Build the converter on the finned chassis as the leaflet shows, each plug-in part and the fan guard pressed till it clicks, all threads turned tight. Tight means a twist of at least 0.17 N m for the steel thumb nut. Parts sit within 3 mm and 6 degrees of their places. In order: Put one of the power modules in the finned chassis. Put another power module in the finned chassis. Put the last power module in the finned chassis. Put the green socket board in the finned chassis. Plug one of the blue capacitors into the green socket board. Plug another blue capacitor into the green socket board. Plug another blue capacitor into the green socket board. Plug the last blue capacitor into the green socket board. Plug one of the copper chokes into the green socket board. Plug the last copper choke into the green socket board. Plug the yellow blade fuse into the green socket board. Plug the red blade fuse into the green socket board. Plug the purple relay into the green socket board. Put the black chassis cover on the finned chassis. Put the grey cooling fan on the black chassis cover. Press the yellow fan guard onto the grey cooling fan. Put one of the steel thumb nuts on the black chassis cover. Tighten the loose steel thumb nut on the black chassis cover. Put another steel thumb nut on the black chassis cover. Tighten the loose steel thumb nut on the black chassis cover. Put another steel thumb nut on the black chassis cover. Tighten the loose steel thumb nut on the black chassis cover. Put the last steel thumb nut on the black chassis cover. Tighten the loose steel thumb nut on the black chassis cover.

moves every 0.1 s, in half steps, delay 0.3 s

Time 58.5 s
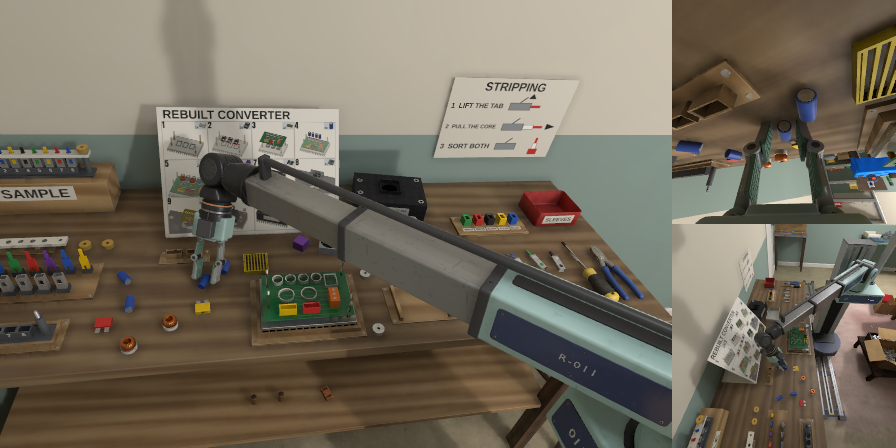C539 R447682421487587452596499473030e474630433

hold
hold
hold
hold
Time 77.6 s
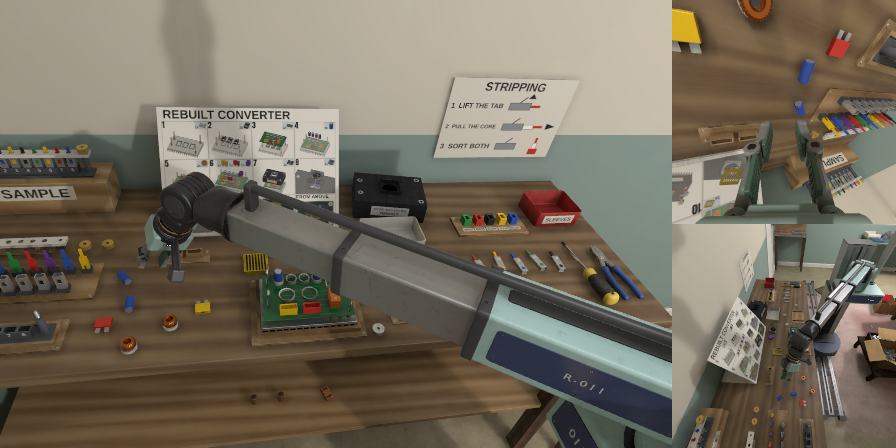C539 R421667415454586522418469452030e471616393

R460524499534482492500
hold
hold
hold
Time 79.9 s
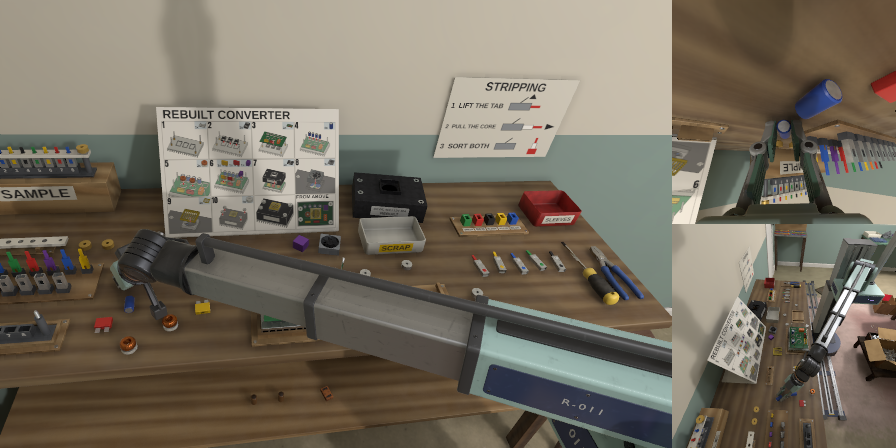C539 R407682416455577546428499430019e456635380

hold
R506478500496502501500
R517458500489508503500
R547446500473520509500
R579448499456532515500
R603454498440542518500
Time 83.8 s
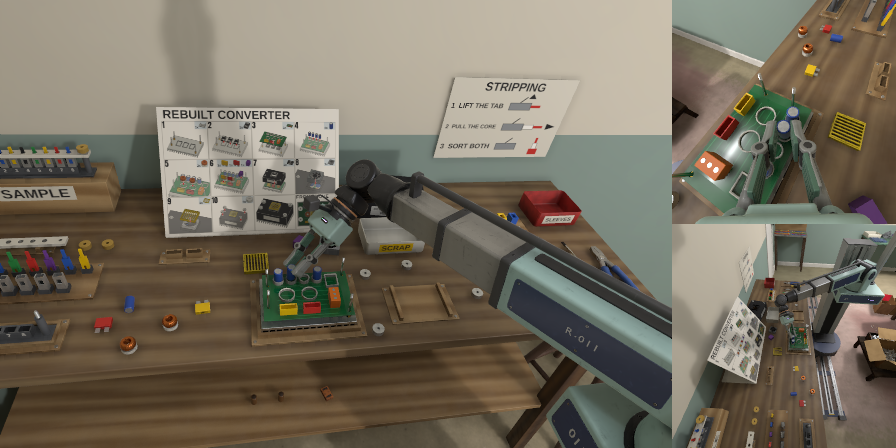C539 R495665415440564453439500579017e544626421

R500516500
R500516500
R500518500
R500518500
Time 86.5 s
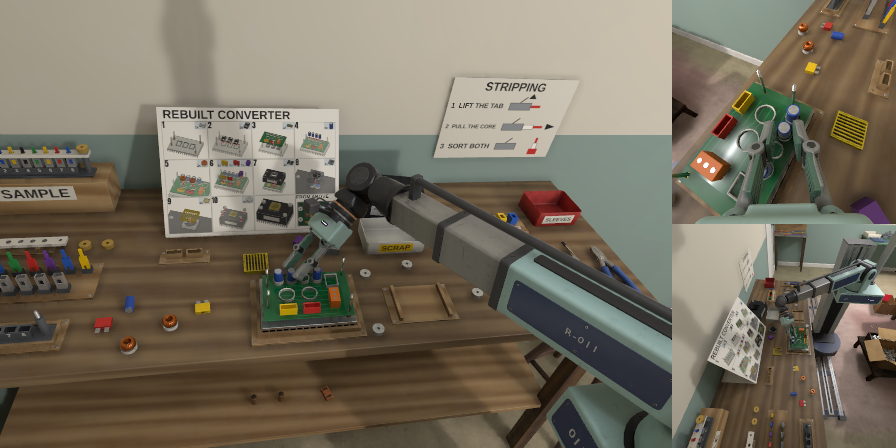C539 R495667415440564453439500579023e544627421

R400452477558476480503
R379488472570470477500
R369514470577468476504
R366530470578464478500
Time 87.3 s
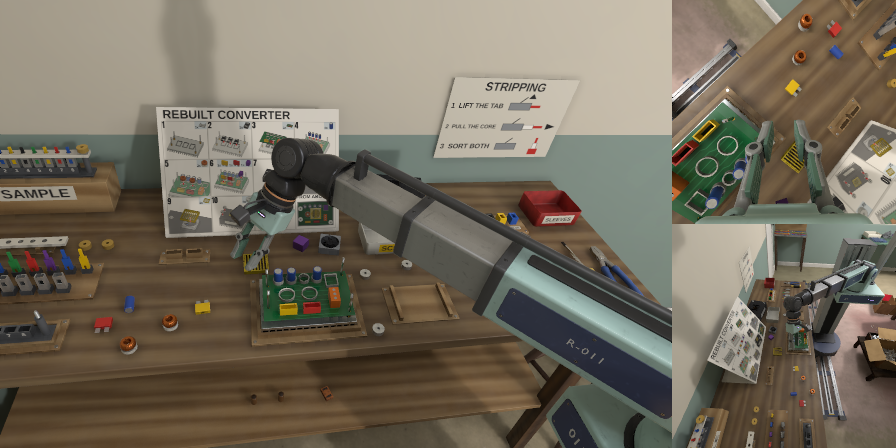C539 R468656409461591485420475555027e513605404

R368536472578458472500
R366536470577458471500
R366536470577458471500
R368534469576460469500
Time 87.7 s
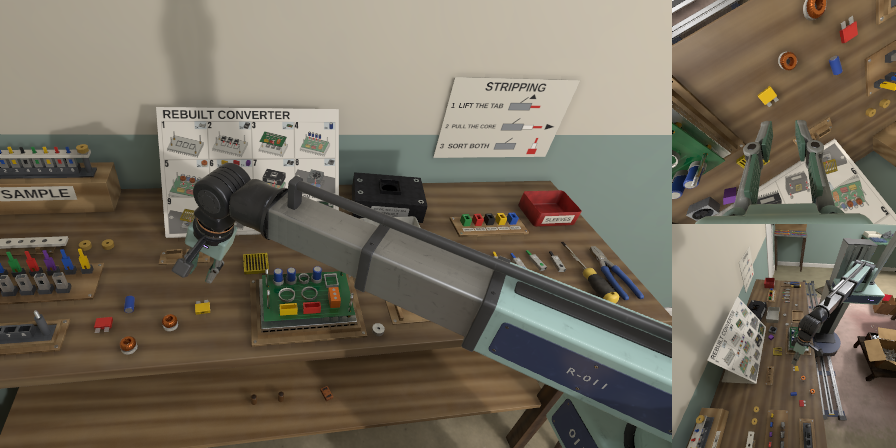C539 R450661405473595514409470528030e487607385

R372534470573460469500
R393536475561468472500
R418534481547476480500
R451526489529486486500
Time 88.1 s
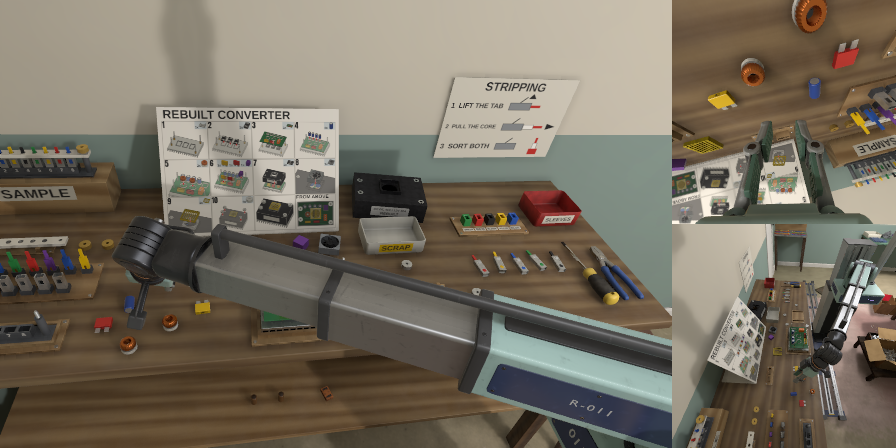C539 R427667400482584550402483492030e464616366

hold
R492506497506496497500
hold
hold
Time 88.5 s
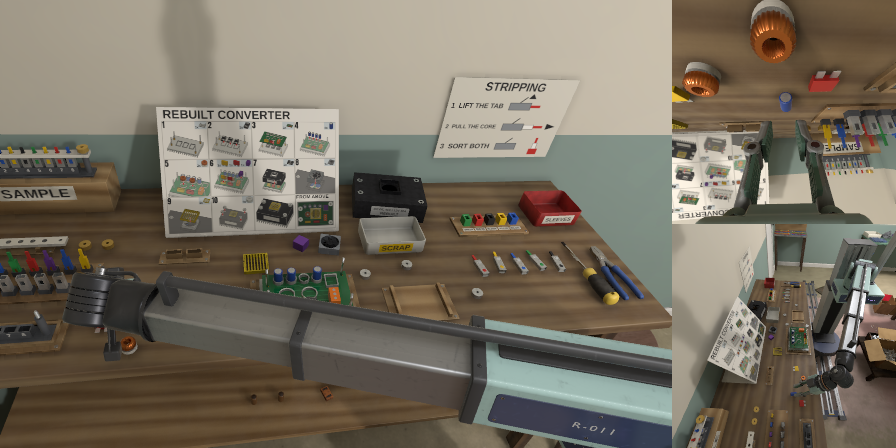C539 R414672397483572568403499477030e448628353

hold
R500520500500502500500
R501538501500504500500
R500552503
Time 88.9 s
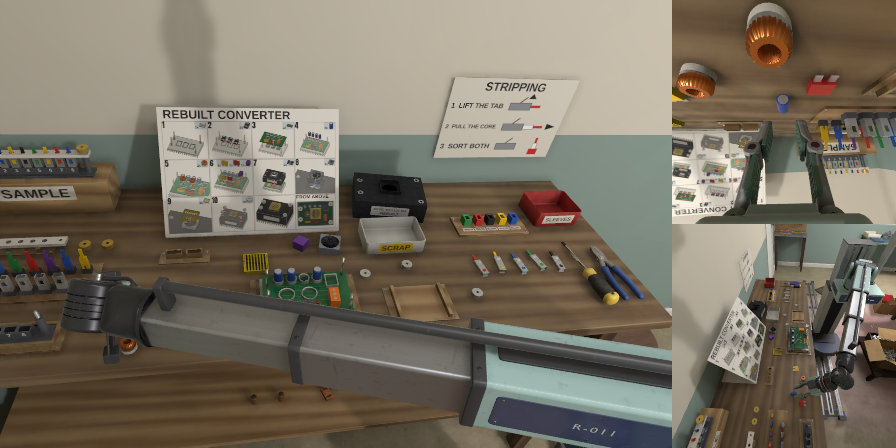C539 R414673397483571568403500476030e447630352

R499552501
R500538500
hold
hold
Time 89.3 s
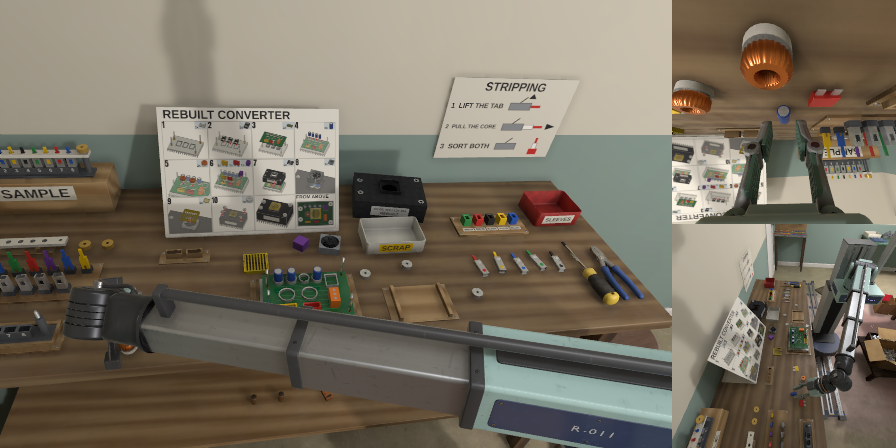C539 R414678397484571569403500477030e447633352

hold
R500500500500500500470
hold
hold
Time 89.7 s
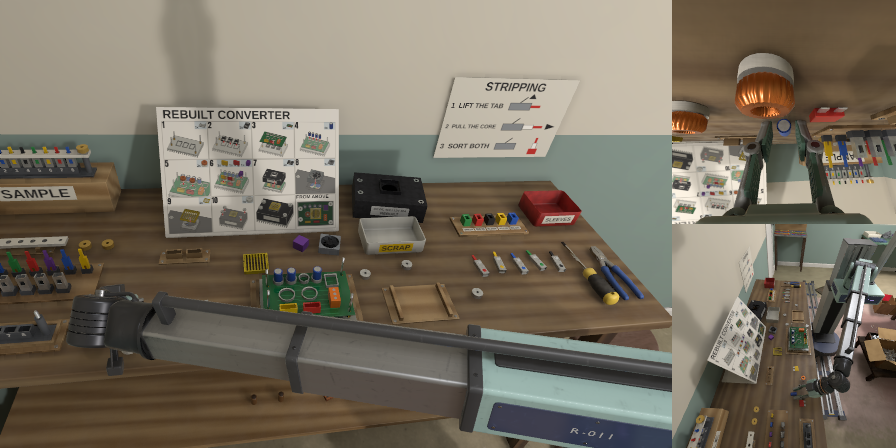C539 R414682397484571569403500477030e447637352

hold
hold
hold
R510478502496504504500
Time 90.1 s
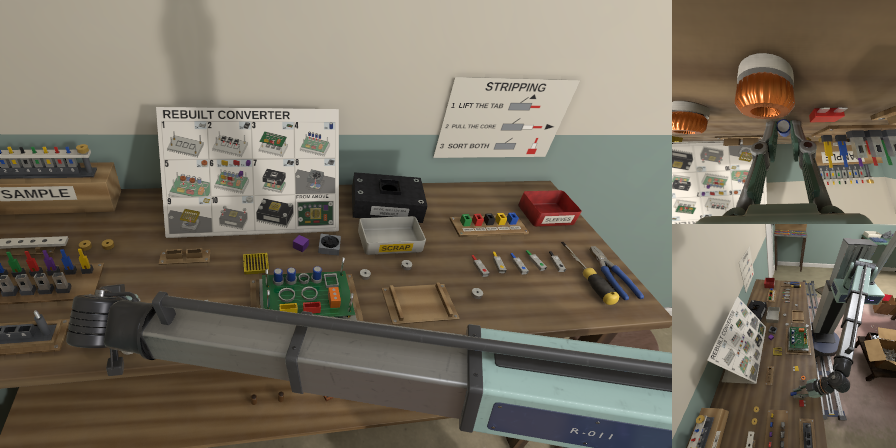C539 R414681397484571569403500477017e447637352

R524456505490508510500
R561442511473520523500
R596442519457530536500
R625446524445540547500
R637446527439546550500
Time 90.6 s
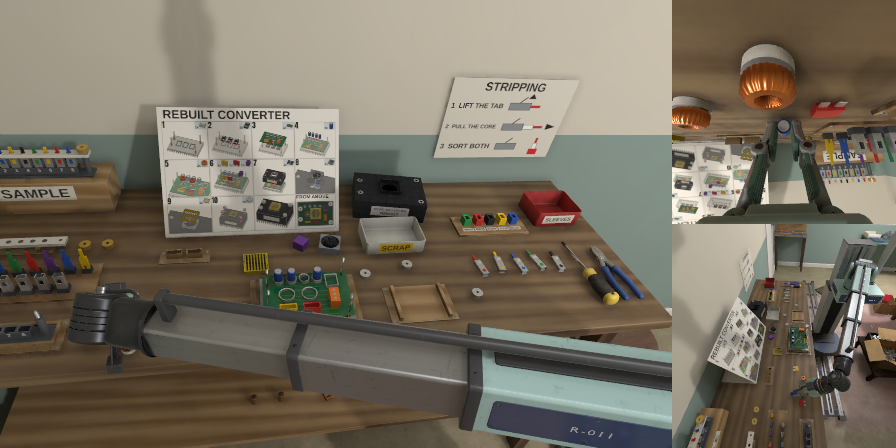C539 R415679397484572568402498479017e448635352

R641448526437548550500
R639448527435550548500
R639448527434552547500
R637446527435554545500
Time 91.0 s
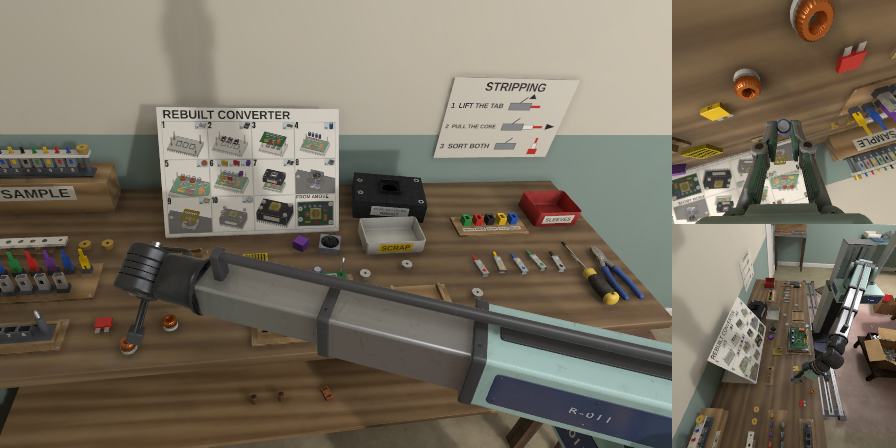C539 R431670400478583552403474501017e467621363

R635448526434554544500
R635448526434554541500
R635448526433554540500
R635446526431556538500
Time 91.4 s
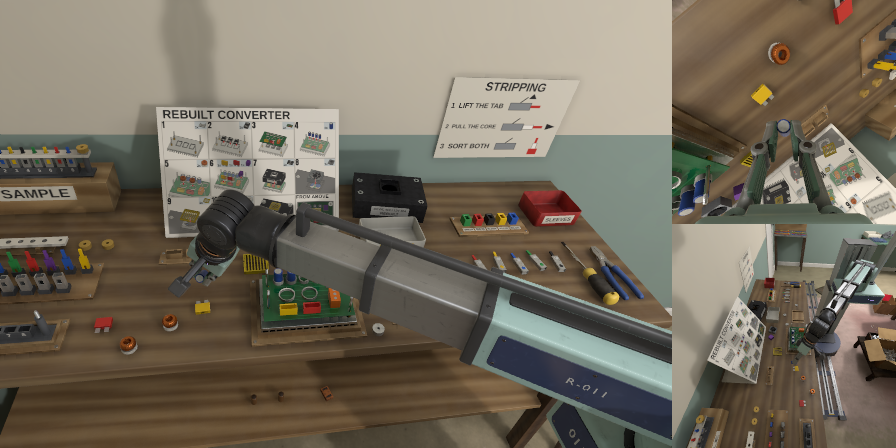C539 R450663404468589531416458534017e494611377

R634446527431556538500
R632450526431554535500
R628460527433552534500
R620478524436548531500
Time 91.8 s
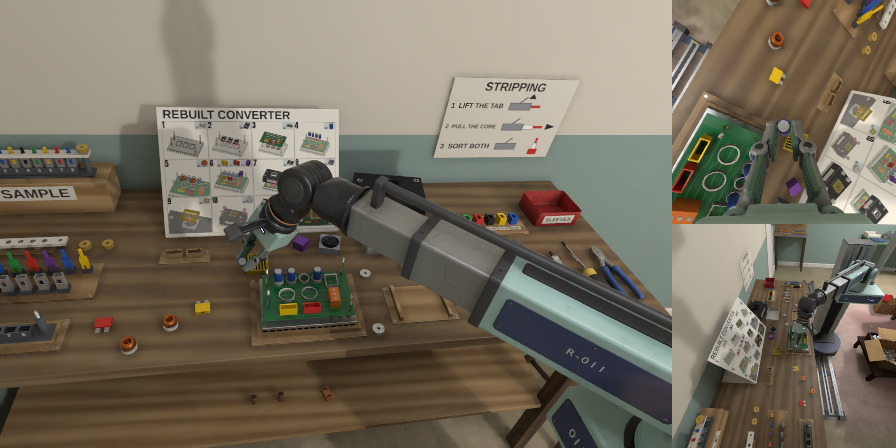C539 R472655408454588511441461570017e521605389

R593524519450538526500
R562570513466526516500
R534592506481514509500
R514588503
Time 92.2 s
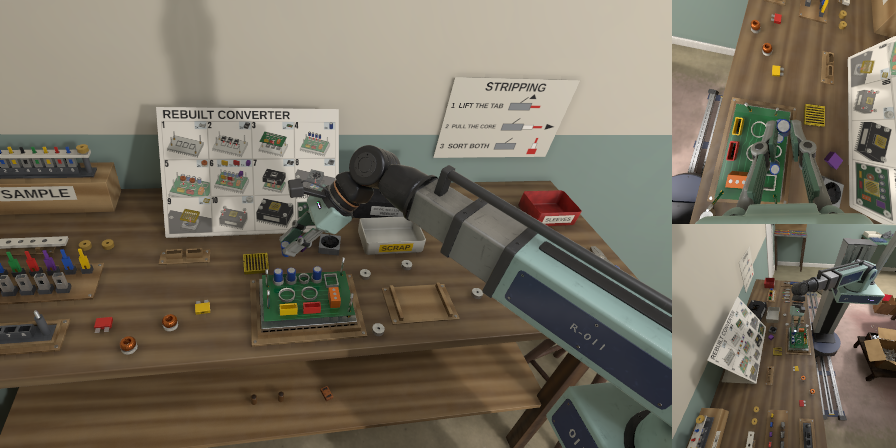C539 R494647413437577494475487596017e547604397

R507560502
R503534500
hold
hold
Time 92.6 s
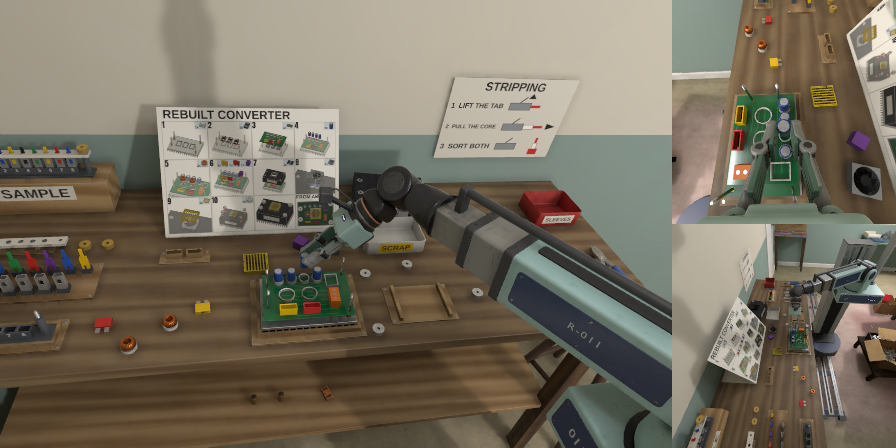C539 R502657414430571490486500599017e557617400

hold
hold
R499510501
R499518501
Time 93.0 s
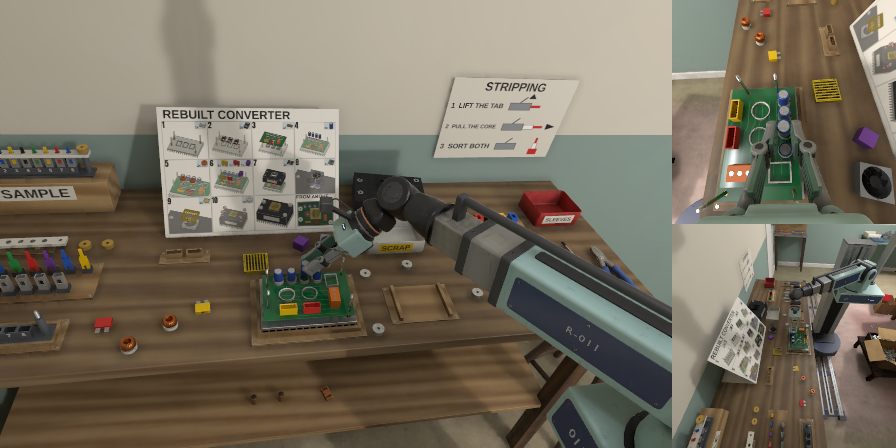C539 R503663414430570490487500599017e558620400

R499522501
R499518501
R500512500501500499500
R500510500
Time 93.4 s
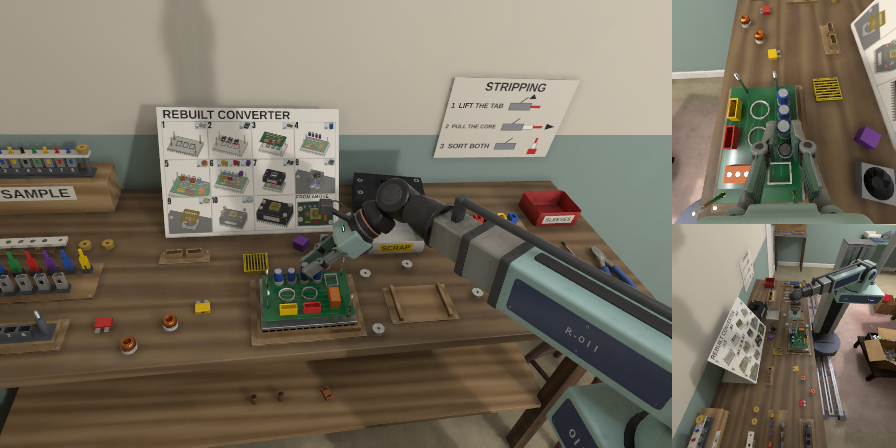C539 R502664414430571490487500599017e557621400

R500512500
R500514500
R500516500
R500516500
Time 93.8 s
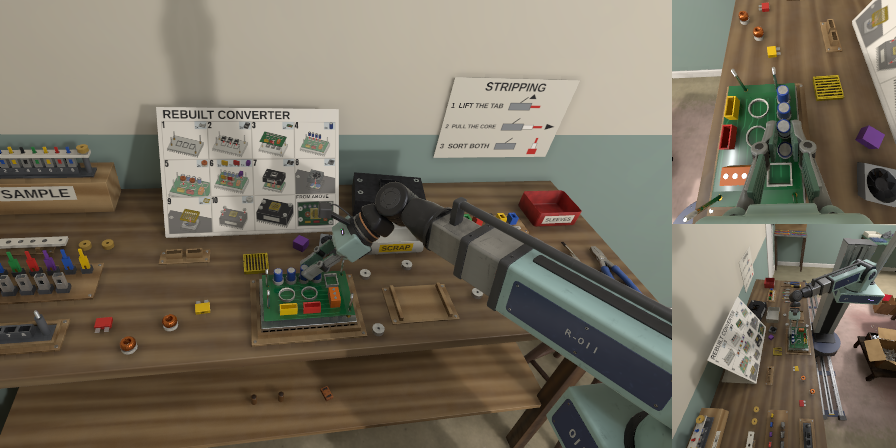C539 R502666414430571491487500599017e557623400

R500518500
R499520501
hold
hold
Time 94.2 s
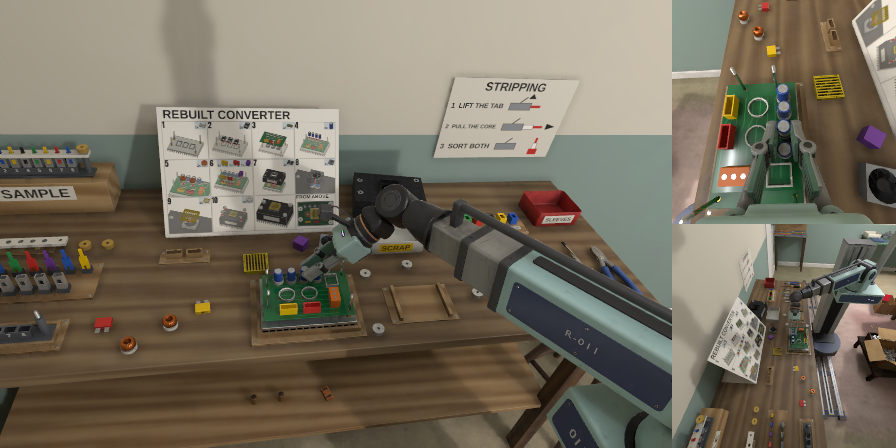C539 R503667414429570491487500599017e558624400

hold
hold
R500500500
R500492500
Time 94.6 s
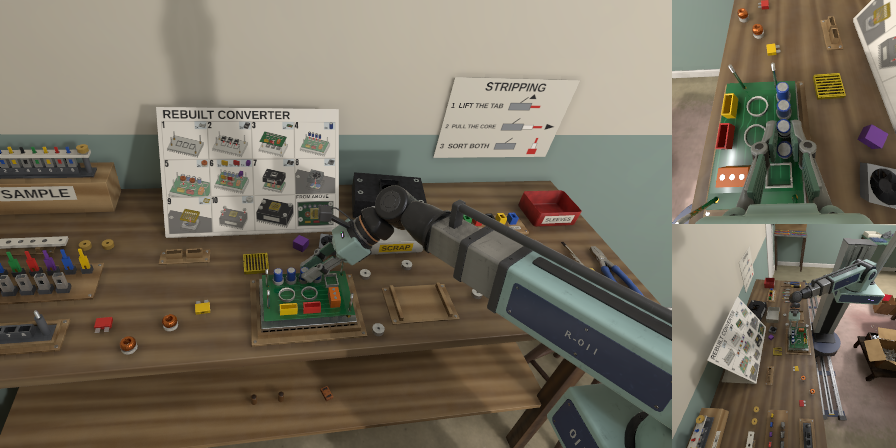C539 R503668414429570491487500599017e557625400

R500488500
hold
hold
hold
hold
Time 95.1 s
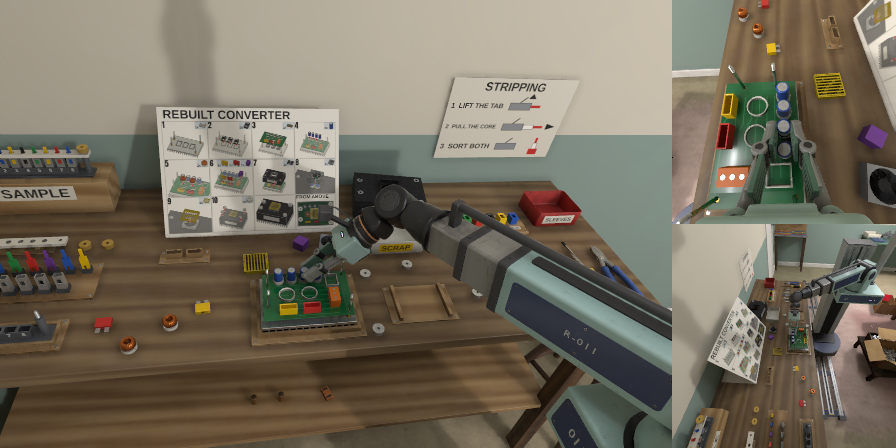C539 R502667414430571491487500599017e557624400

R500504500
R499510501499500501510
R499510501499500501506
hold
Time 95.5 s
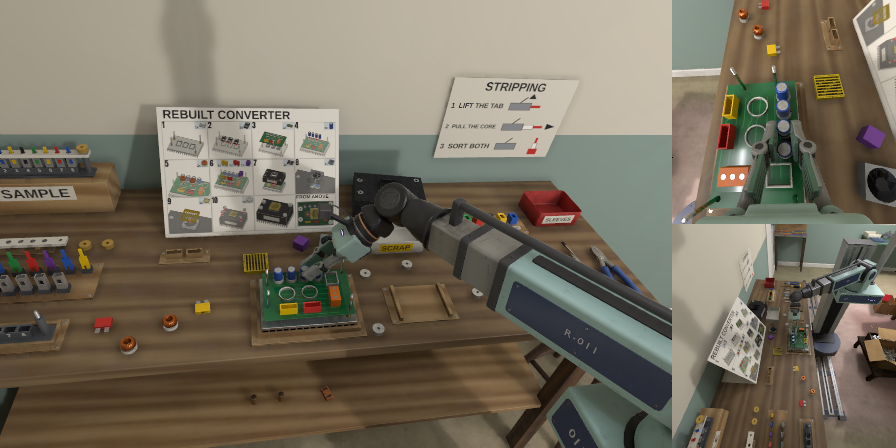C539 R502667414430571491487500599017e557623400

R500504500500500500500
R501498499
R500478500
R496452498501498499500
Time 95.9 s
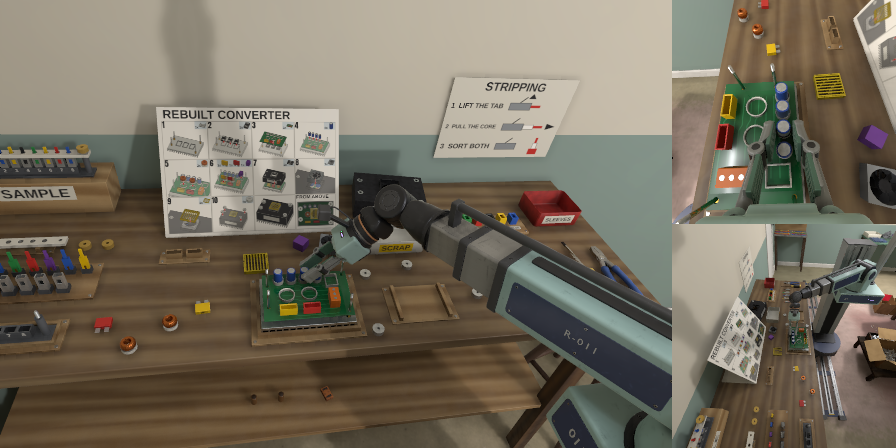C539 R502668414430571490487500599023e557624400

R480424491504492493500
R459410484507484487503
R430424473513474479500
R402452464518464472506
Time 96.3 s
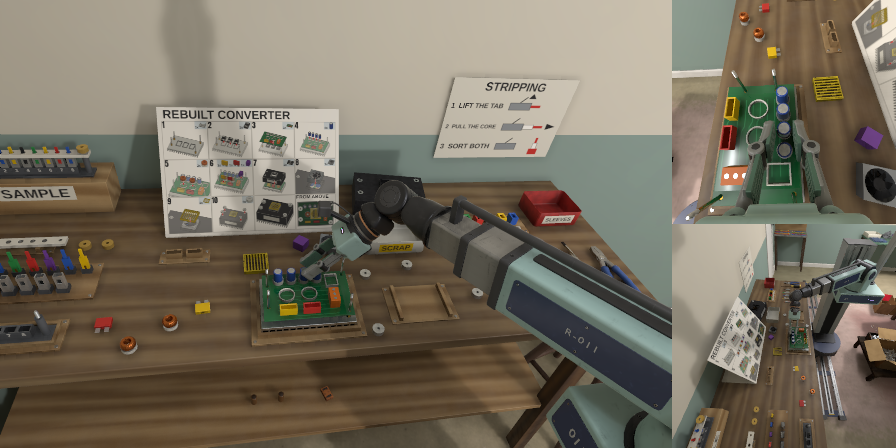C539 R502665414430571490486500599023e557622400

R385488458522458468500
R375514453523456464503
R374532452523456464500
R374538452523458464503
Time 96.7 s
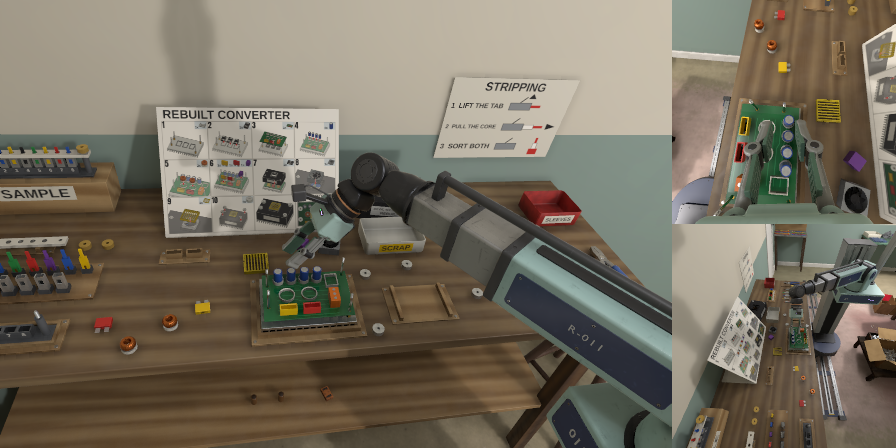C539 R491653410440579487472495596029e545609400

R374542455523458464500
R374542455523460464500
R374542455523462464500
R375542453522464462500
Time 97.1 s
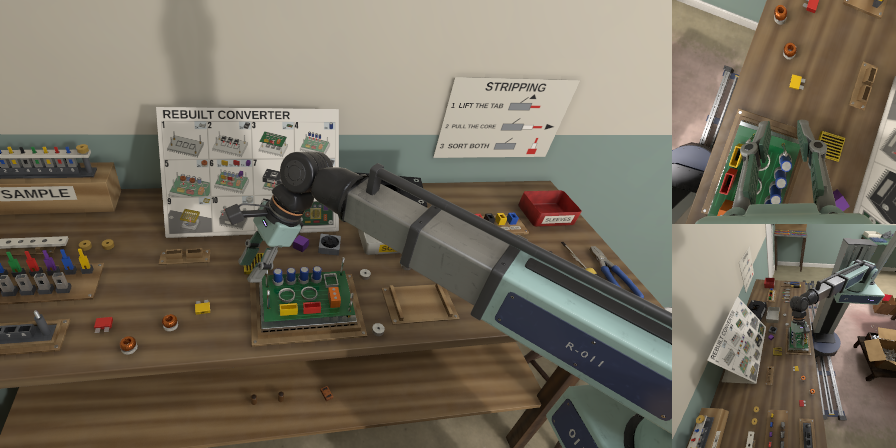C539 R474657404458590486452492587035e517606396

R377542455522464462500
R382540458521468464503
R403540465518474472500
R428538474513482479500
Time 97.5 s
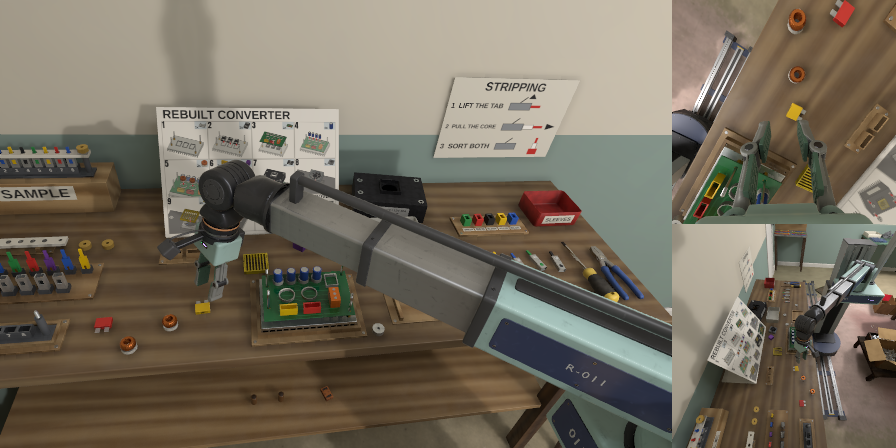C539 R452664396482598492431494572035e488608390

R459526484
R480514491
R493506496501498499500
R499502499
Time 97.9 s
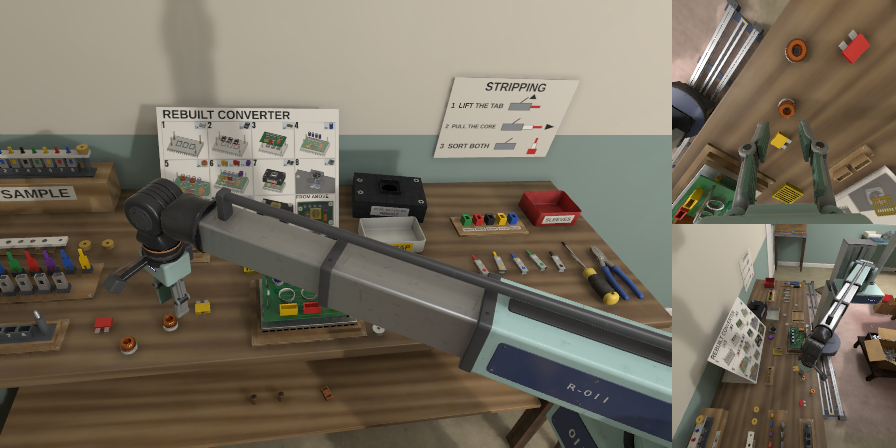C539 R437670391498600499421499561038e463612382

hold
hold
hold
hold
R499518499
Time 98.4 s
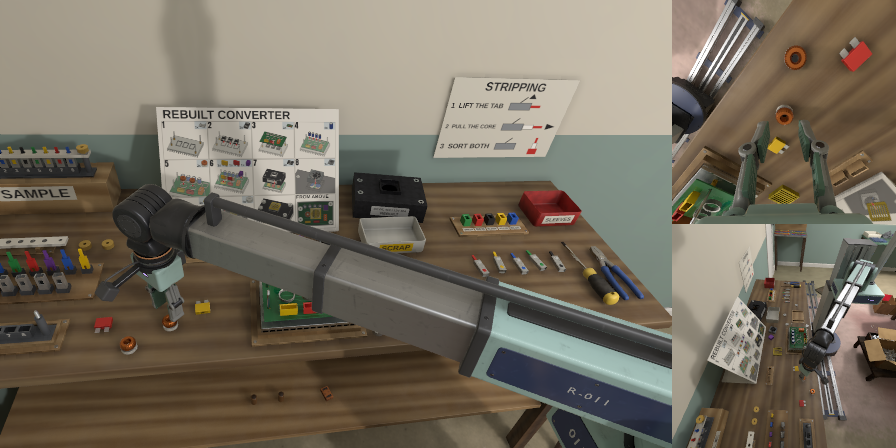C539 R436671390500600500420500560038e459614380

R499538499
R497550497499500499500
R499550499
R499534499
hold
R500508500
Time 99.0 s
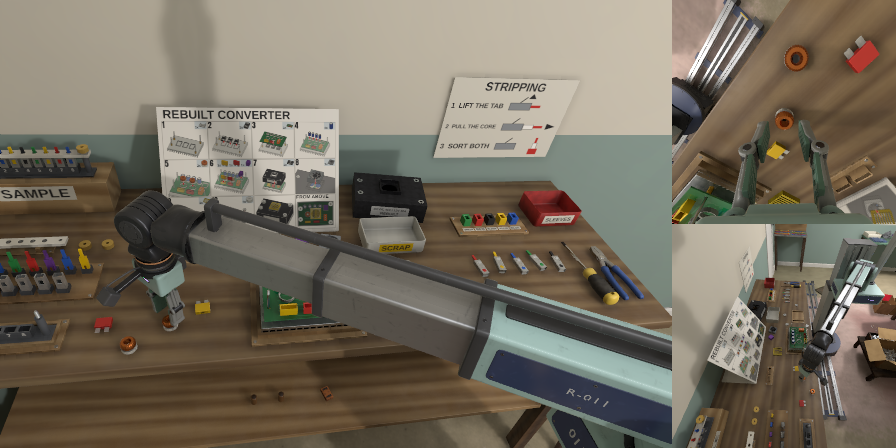C539 R436676390500600500420500560038e459618380

hold
R500502500500500500462
hold
hold
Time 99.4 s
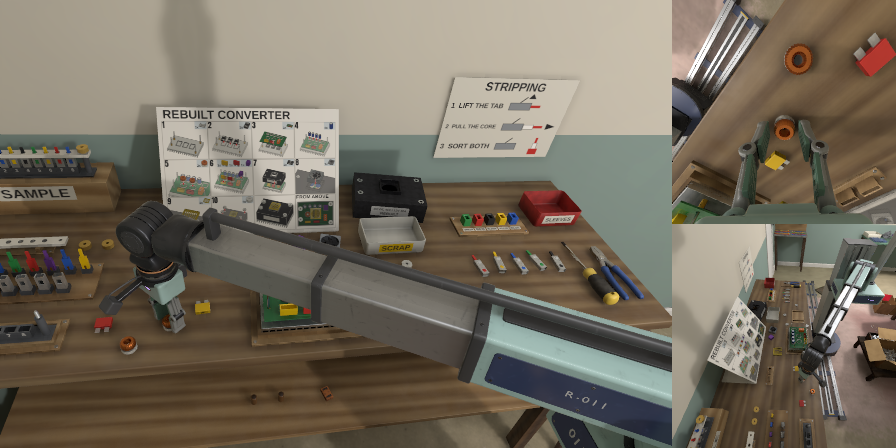C539 R435680390500600500420500560038e458621380

hold
hold
hold
hold
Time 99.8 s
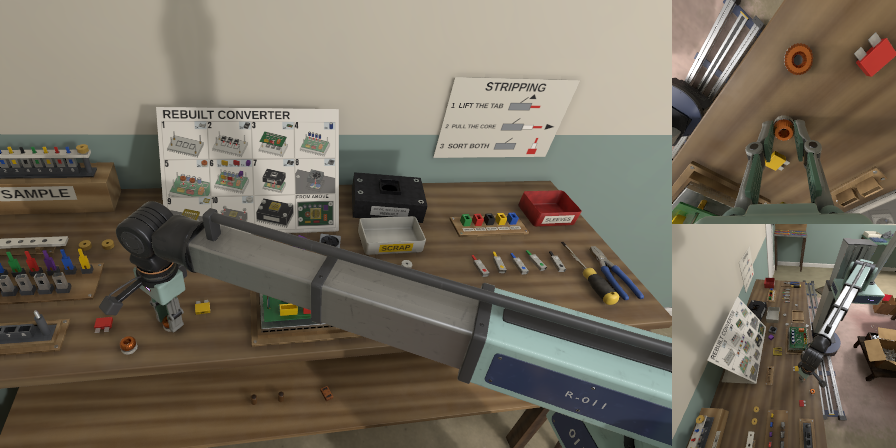C539 R435680390500600500420500560026e458622380

hold
R507478502
R518458505500502500500
R549438511500506500500
R580430517500510500500
R606428524500514500500
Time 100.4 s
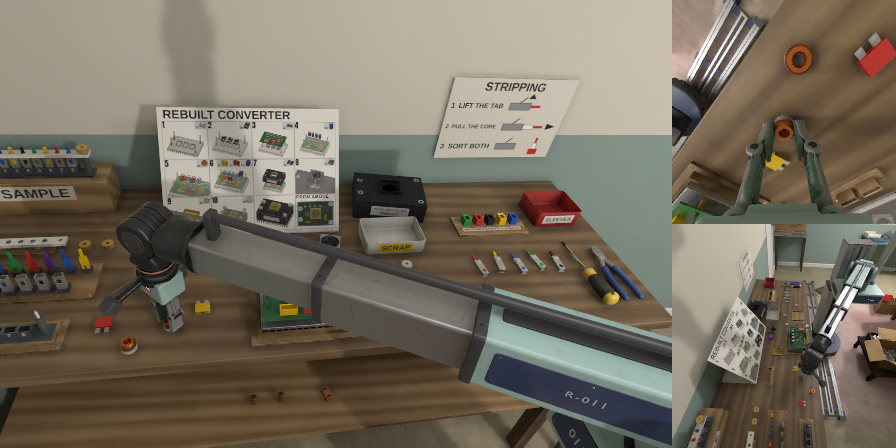C539 R435680390500600500420500560025e458621380

R618430528500514500500
R621432528500516500500
R622432527500516500500
R622432527500516500500
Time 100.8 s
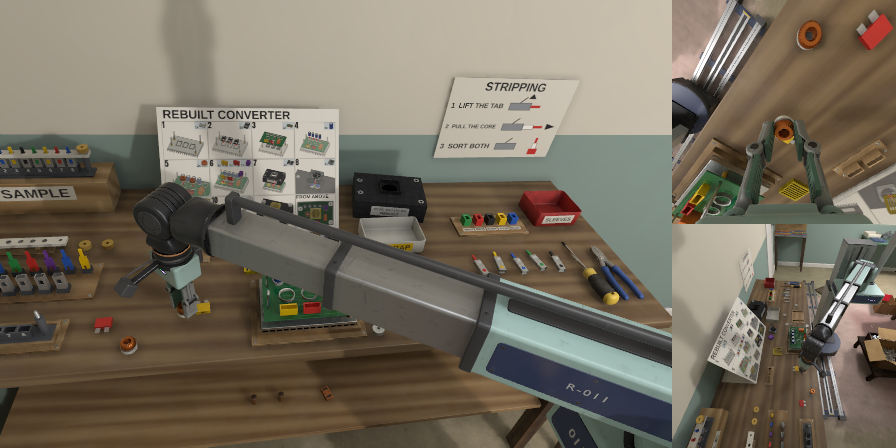C539 R443671391500600500422500563025e468612382

R624434528501518499500
R627444528501518499500
R628462530501518499500
R613506525499516499500
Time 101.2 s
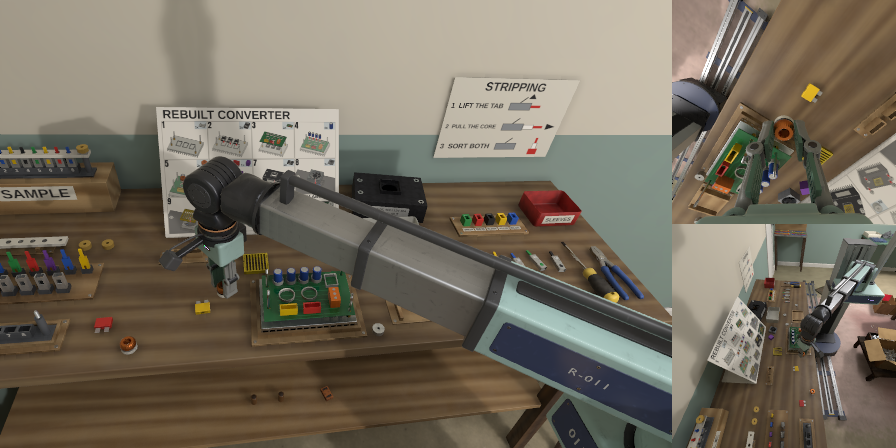C539 R464659396500600500429500570025e487603384

R591550520499514499500
R556574513
R531572506
R513548502
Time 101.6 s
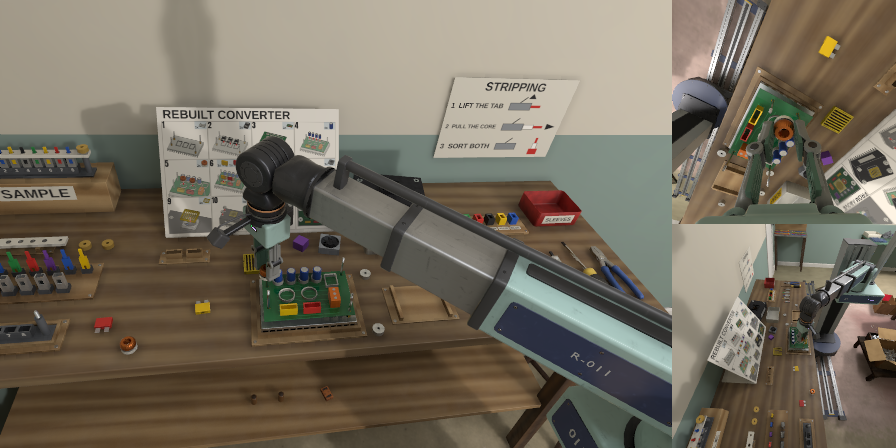C539 R484652401500600500436500576025e505597387

R504526502
hold
hold
hold
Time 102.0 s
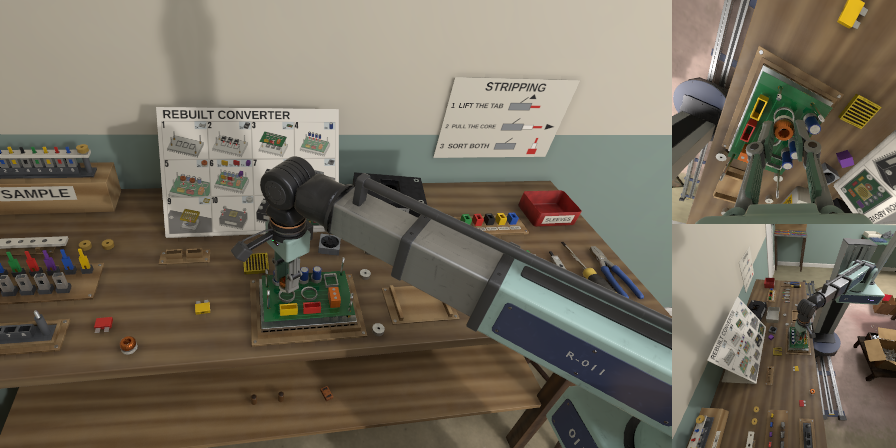C539 R491663402500600500439501579025e511606388

hold
R500510500501500501500
R500520500
R501526499
R500526500501500501500
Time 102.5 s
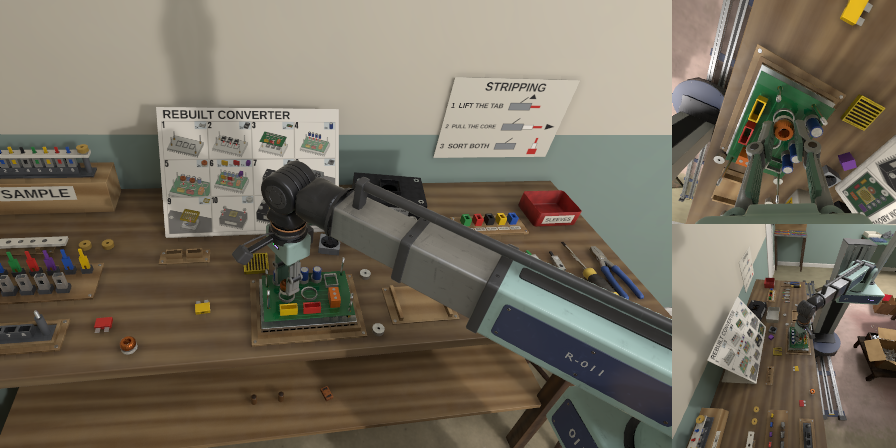C539 R491664402500600500439501579025e512608388

R500524500
R500522500
R500522500
R500524500
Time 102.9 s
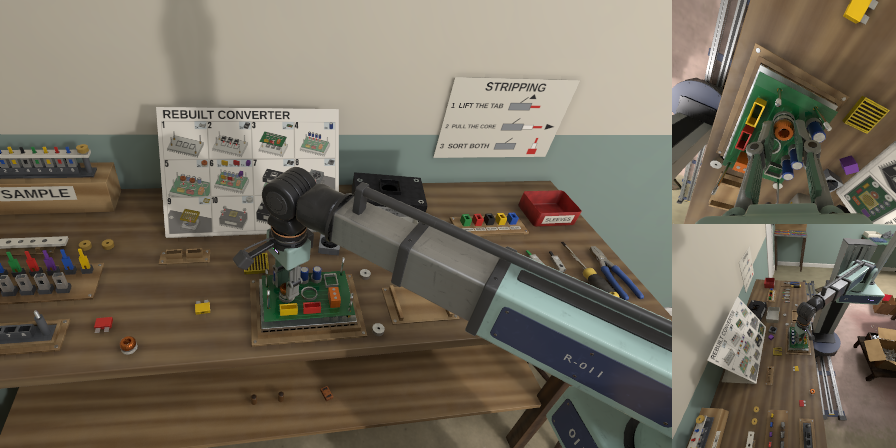C539 R491667402500600500439500579025e512610388

R500524500
hold
hold
hold
